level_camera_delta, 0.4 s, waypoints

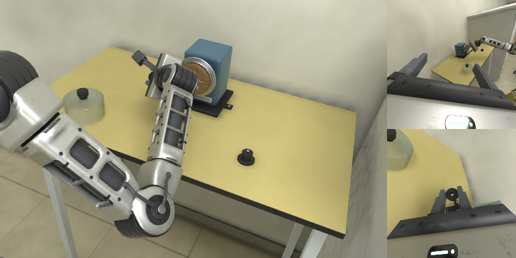R -77 469 817, -36 44 82, 30 -78 55, 28. L -645 216 756, 95 7 32, 26 43 -86, 110. Camera 1436, 4 61 79, 100 -7 0

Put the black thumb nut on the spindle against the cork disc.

R544500474526491476490 L500500500500500500500
